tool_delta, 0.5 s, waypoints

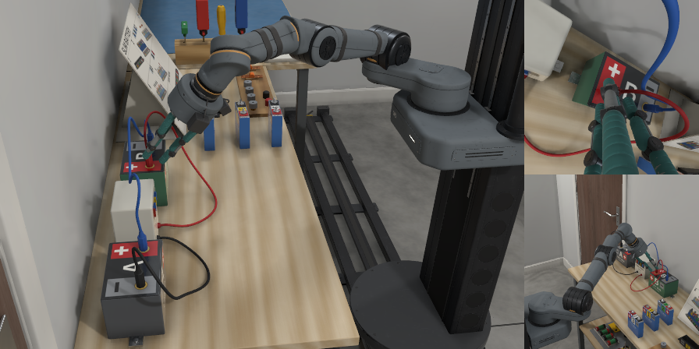R -231 642 1112, -58 80 14, -79 -60 16, 32. Base. Camera 777, 0 53 85, 100 -1 0

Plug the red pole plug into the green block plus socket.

R485495412500500500500 B500500500
